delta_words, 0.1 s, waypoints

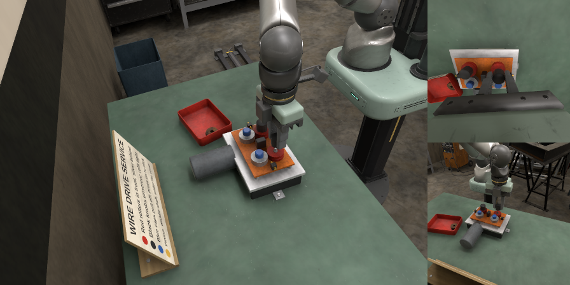R 83 522 506, 0 100 0, 38 0 -93, 26. Camera 648, -8 71 70, 99 12 0

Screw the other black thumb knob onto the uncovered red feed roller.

R left 2 down 10 away 1 ccw 11 close 26
